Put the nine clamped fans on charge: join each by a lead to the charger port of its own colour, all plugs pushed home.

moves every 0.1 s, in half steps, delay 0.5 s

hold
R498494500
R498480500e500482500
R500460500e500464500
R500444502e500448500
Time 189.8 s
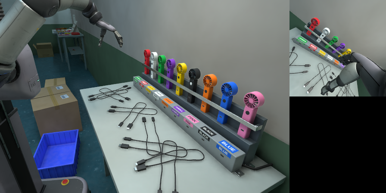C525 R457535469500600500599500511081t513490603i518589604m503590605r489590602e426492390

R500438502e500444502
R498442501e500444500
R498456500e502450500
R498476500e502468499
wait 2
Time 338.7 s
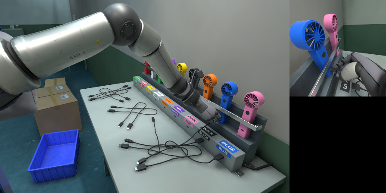C525 R566585389566563541538519409000t507535603i513553607m506538552r492536547e485506358

Ri505473488
R506500509498498499500t511516494i504475490
R505500506495498496500t511514495i504477491
R505500506494498495500t510513495i503479492
Rt510513496i504481493
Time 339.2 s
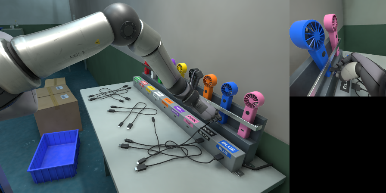C525 R566585389566563541538519409000t509534603i513552607m506538552r492536547e485506358

Rt508513496i503482494
Rt508512496
R505500506
Rt507512496i503483494
Rt505509497i502487496
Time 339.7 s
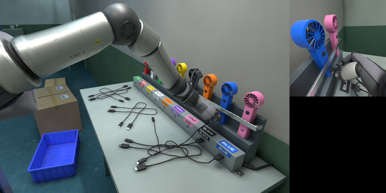C525 R566585389567563539538516409000t511532604i513552606m506538552r492536547e484506359

Rt502503499i501496499
R505502504t500499500i500501500
Rt500498500i500502500
R499502502t500497500i499503500
R494500498497498500500t500496500i499504500
R486498495493498500500t501495500i500504499m500499504r500499504
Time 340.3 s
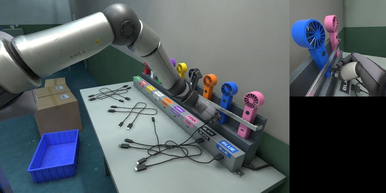C525 R566585389567563539539515409001t511531605i513551606m506538552r492536547e484506359

R479498492487496498500i500501499
R473498489481496496500t501498500i500499499m499499507r500499504
R471500488479494494500m499500504r500499504
R471500488480494493500i500498500r500499504
R479498492486496495500m500500502
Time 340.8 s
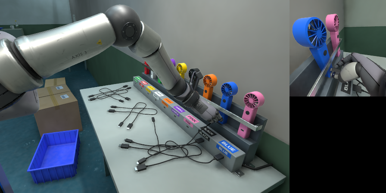C525 R566586389567563539539515409007t511527605i512556607m506538552r492536547e484506359

R486498495492498497500
Rm500500502r500500501
Rm500500502
hold
hold
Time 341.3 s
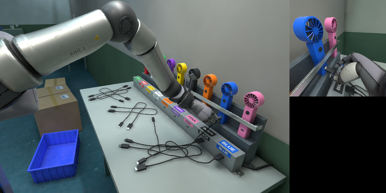C525 R561586387568566534543502410009t512524605i512555606m505537559r492534554e482504362

R496500502
R495502504t501505500i501495500
R495504504t501506498i501493498
R495504504t500504500i500496500
Rt501506498i501493498
R496500502t501513496i502487495m500500498r500500498
Rt500501500i500498500m500500501r500499500
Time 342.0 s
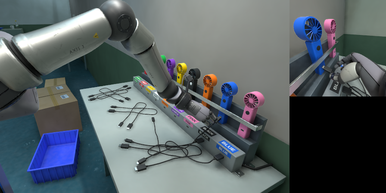C525 R560586386568566533543500410009t512524605i513554606m505536562r492534555e481504362

Rt499496502i499506502m500500501r500500501
hold
Rt500497501
hold
hold
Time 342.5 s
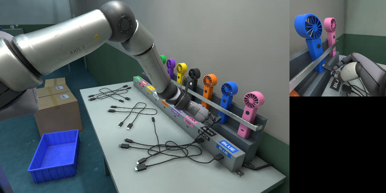C525 R560587387568566533543500410000t513534603i514543603m505536561r492534554e481504363

hold
R502498501
R503498502
R503498502
R502496501
R502494501
R502492501
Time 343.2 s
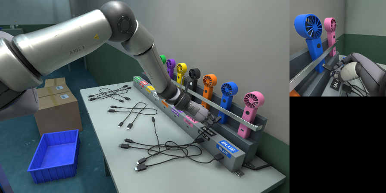C525 R560587387568566533543500410001t513529605i513550605m505536563r492534556e481504363

R502492501
hold
hold
hold
R493496500486500492500t500497500i500503500
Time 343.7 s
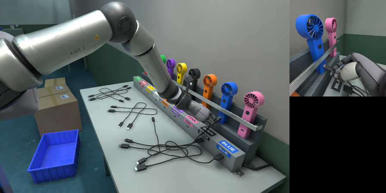C525 R561587387568566532543500410001t513529605i513550605m505536563r492534556e482505363

R490496500472500487500
R487496500460500480500
R487496500457500480500
R490496500457500477500
R493498502460500480500
R495500504471500485500
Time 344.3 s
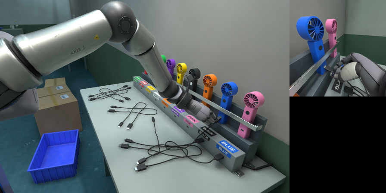C525 R561586387569565530543496410003t513528605i513551605m505536563r492534556e481506364

hold
R497498500
hold
hold
hold
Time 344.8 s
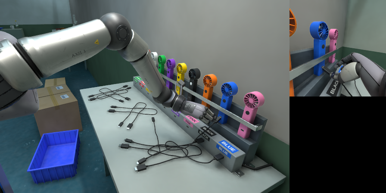C525 R560586387578561511540463416006t512526605i513552605m505536563r492534556e478513372

hold
R500502497513496502500
R501506496525494504500
R503508492536490505500
R503510492539488505500
R502512491538486503500
R502512491537486501500
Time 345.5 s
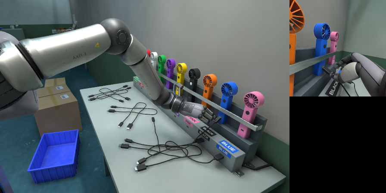C525 R560586387580560509540459418006t512526605i513552605m505536563r492534556e478513372

R502512491536486499500e510492483
R502512494532486497500
R505508496527488498500
R506508499521490496500
R504504498514492498500
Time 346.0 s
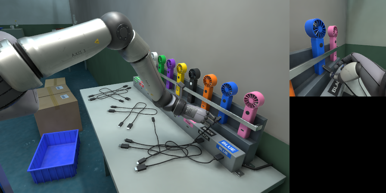C525 R561588386576557530547482414006t512526605i513552605m505536563r492534556e480509368

hold
hold
hold
hold
R499498502t500506500i500495500
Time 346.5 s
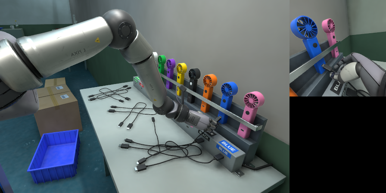C525 R562590386574548547555498416006t512526605i513552605m505536563r492534556e482509364

hold
Rt500506500i500494500
Rt500506500i501494500
Rt500506500i500499500
Rt501503499i501496499
Rt502507497i502491496m500500498r500500498
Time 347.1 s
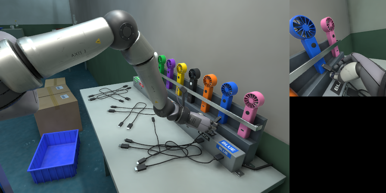C525 R562590385573547550556500417002t512528605i513550606m505536563r492534556e483509364

Rt502513496i502487496m500500497
Rt501513497r500500497
Rm500500497
Rm500500497r500500498
Rt501511497r500500498
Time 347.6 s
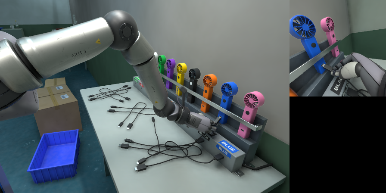C525 R562590385573547550556500417000t512532605i514546606m505536563r492534556e483509364

R499498502m500500497r500500498
R499496502499502502500t503509498i501494498r500500498
Rt503503499i500501500m500500499r500501498
Rm500500503r500500501
R499496502t503503499m500500504r500500503
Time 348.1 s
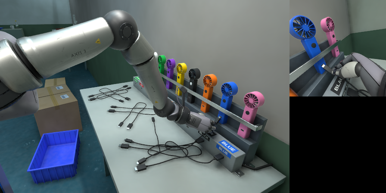C525 R562590386573547550556500417000t511535605i514541605m505537558r492534552e483509364

Rm500500505r500499504
Rr500500503
Rr500500502
Rm500500501r500500502
Rm500500501
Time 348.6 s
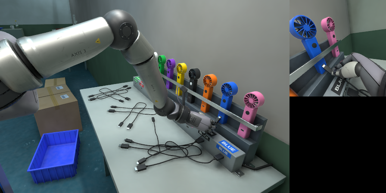C525 R562590386573548549555500417000t510533605i514541605m505536557r492535551e482509364

hold
Rt503501499i500503501
Rt503497499i499508501
Rt503494499i499510500
hold
Rt503495500i499506499
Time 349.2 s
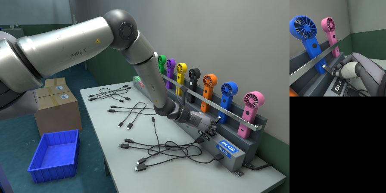C525 R562590386573548549555500417000t510533605i514541605m505536562r492534555e482509364

hold
Rt502498500
hold
R496502499500502497500t502500500
R493506500500504497500
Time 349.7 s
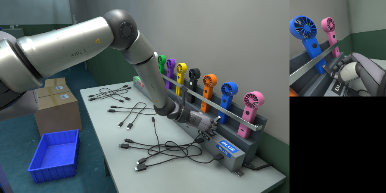C525 R562590386573548549555500417004t511527604i514550605m505536562r492534555e482509364

hold
R494504501t501501500
Rt499501500
Rt499501500
Rt499501500
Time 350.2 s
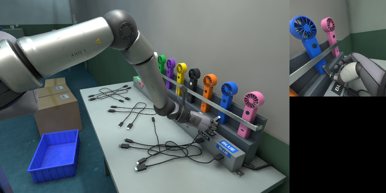C525 R562590386574547548555499416007t513525604i513552605m505536562r492534555e482509364

hold
R498498503497506498500t500495500i500506500
R495498506493516492500
R492498511487526488500
R489500514483534482500
R486502515482538481500
R486502515482540481500
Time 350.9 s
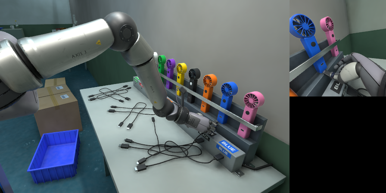C525 R562591386575547547554499416005t513526604i513552605m505536562r492534555e482510365

R488502513485532486500
R491500508492520491500
hold
hold
hold
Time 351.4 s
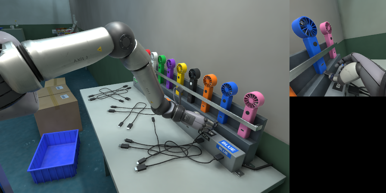C525 R561591387587542526535486407013t513521604i513557605m505536562r492534555e480520372

R500498500510500510500t500501500
R502500501522502521500t500507499i500495499r500500499
R504502501534502525500t500501500i499500500r500499500
R503506500539502525500t500507498i500494498m500500499r500500499
R503508500538502519500t500497500i500501500m500500501r500500501
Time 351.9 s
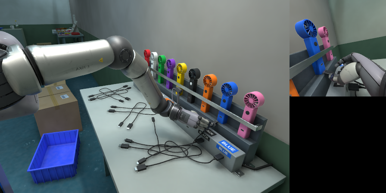C525 R560591388591539513523480405013t513521604i513557605m505536562r492534555e479524373

R503510500535502514500
R500510500526502509500i500503501m500500501
R500506500519500504500t500498501
hold
hold
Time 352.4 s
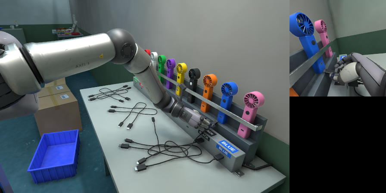C525 R560592388585548521523501403006t513526604i513554604m505536562r492534555e482518368

R497500500
hold
hold
hold
Rt500502500i500498500
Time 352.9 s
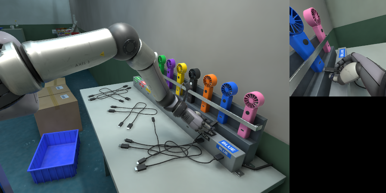C525 R561594389583548528522518404012t513522605i513556605m505536563r492534556e484516365

R498498499t500506499i500497500m500500499r500500499
Rt500502500i500498500m500501500
Rt500505499i500497499m500500499
Rt500502500i500498500m500500501
Rt500504500i500497500
Ri500498501
Rt500504500i500497500
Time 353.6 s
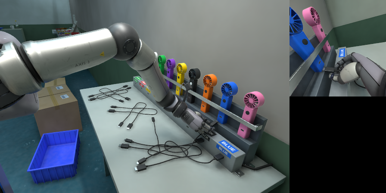C525 R561594389583548528522518404008t513525604i513555605m505536562r492534556e484516365

Rt500501499i500499499m500500499
Rt500505498i501494498m500500498r500500499
Rm500500497r500500497
Rt500505499
Rt500505499m500500497
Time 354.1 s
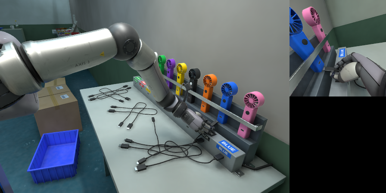C525 R561594388583548528522518404003t513528605i513552606m505536563r492534555e484516365

Rr500500498
Rt501506498i501495498m500500497r500500498
Rr500500498
Rm500500497r500500498
Ri500495499r500501498
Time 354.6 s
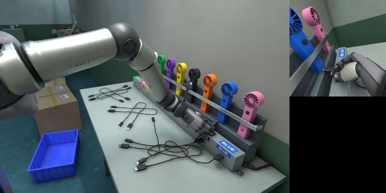C525 R561594388583548528522518404001t513530604i513550605m505537560r492534552e484516365

hold
Rm500501498
R497496500
R497494500t500505499r500501500
R496490499
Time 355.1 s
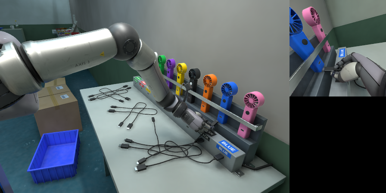C525 R561594388583548528522518404000t513530604i514550604m506537556r492534550e484516365

R494486498499504502500m500500501
R492480497496510505500
R492476497492516507500
R491474498491518508500
R490478497493518510500
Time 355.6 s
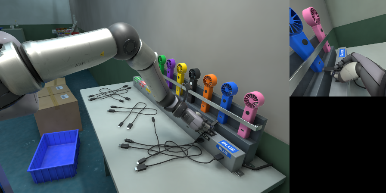C525 R561594388583548528522518404001t513530604i513550605m506538554r492535549e484515365

R491480498494514508500
R491484498495512506500
R494488498496510505500
R496492499
hold
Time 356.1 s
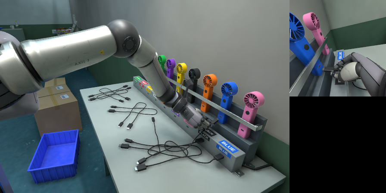C525 R560590387583553519513514402001t513530604i513550605m506538555r492536549e483514365

R497496500
hold
hold
R500496500496498505500
R504494501494498508500
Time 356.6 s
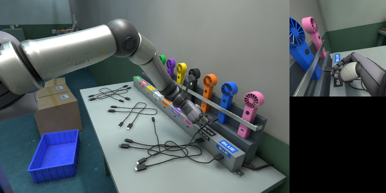C525 R559588387582557511505512401001t513530604i513550605m506538555r492536549e483514365

R506492502493498512500
R508492503492496514500
R508490503490496513500
R506492502492496511500
hold
hold
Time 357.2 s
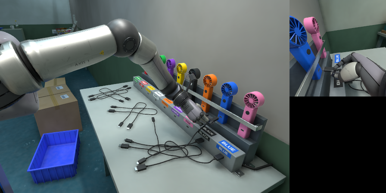C525 R559588387579560510505510401001t513530604i513550605m506538555r492536549e484514365

hold
hold
R502498501
R504498501
R504500501
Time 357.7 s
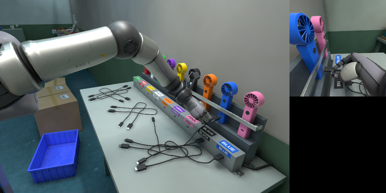C525 R561587387575566509507506400001t513530604i513550605m506538555r492536549e484515364

R504500501
R503498502
R499498504
R498496506t501506498i501494498
R498498506t501507498i501492498m500500499r500500499
R498498506t501509497i501491497
R498498506t501510497i502489497
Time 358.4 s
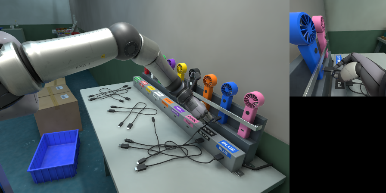C525 R562587387575566509507505400001t513530604i513550605m506538555r492536549e485516364

R498498506t501511496i502488495m500500499
Rt501512496i502486495r500501499
R499498504
Rm500500499
hold
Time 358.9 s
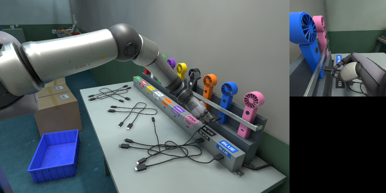C525 R561587388575566509507505400000t513532604i513551605m506538554r492536548e484516364

hold
R502494501
R502492501
R503490500
R503490500
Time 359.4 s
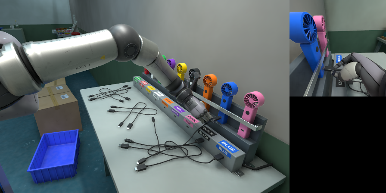C525 R561587389575566509507505400000t513532604i513550605m506538553r492537547e484517365

hold
hold
hold
hold
hold
R499496502
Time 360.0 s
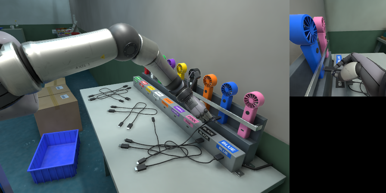C525 R561586388575566509507505400000t512533604i513550605m506538553r492537547e484516364

hold
R498498503
R496498505
hold
R498498506
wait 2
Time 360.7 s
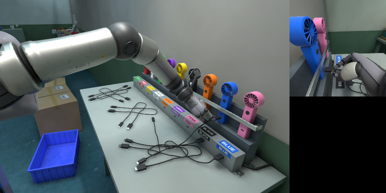C525 R561586388575566509507505400000t512532604i513550605m506538553r492537547e484515364

hold
R499500502
hold
R496500502
hold
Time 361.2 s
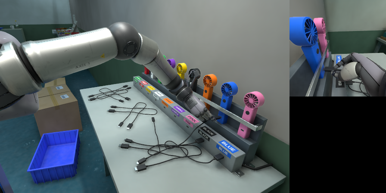C525 R561586389575566509507505400000t513532604i513550605m506538553r492537547e484516364

hold
hold
R499498502t500506498i501492498
R502498501t500504498i501494498m500500501r500499500
R503498500t500505498i501493498r500499501
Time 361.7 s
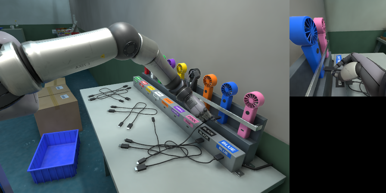C525 R561586389575566509507505400000t513532604i513550605m506538553r492537547e484516365

R506498499t500507498i501491497
R507498498t501509498i502489497
R507498500t501510497i502488496
Rt501511496i502487495m500500499r500501499
Rt502512495i503484494
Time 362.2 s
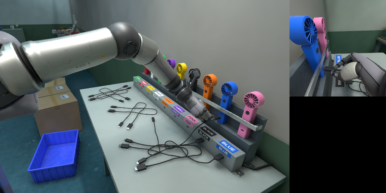C525 R561586389575566509507505400000t513532604i513551605m506538553r492536547e484516365

hold
hold
R503500502494500495500
R503500502486500492500
R504500505482500491500
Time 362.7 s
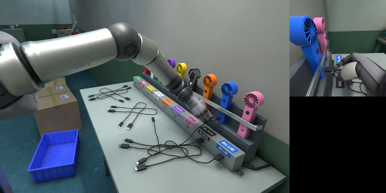C525 R561586388575566509507505400000t512533604i513551605m506538553r492536547e484516364

R504498505483498492500
R503496502498498499500
R504496501514500505500e503482490
R506496499526500512500
R504496501528500513500
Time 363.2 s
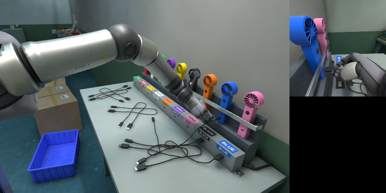C525 R561586388576565506506501400000t512533603i513551605m506538552r492537547e484518366

R503498502512500504500
R502498504494500495500
R504500505486498492500
R504500505489498494500
hold
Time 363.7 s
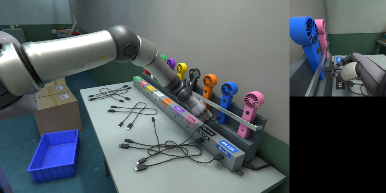C525 R562586388575566508506505400000t512533603i514551605m506538552r492537547e484515364

R503498502
hold
hold
hold
R503496502
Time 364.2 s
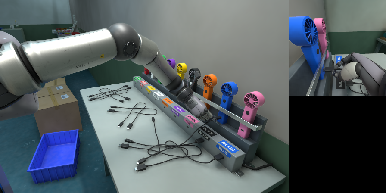C525 R562586388575565507507503400000t512534603i514551605m506538552r492537547e484517365

R503494502
R500492500
R498494499
R498496496
R499500494
R499500494
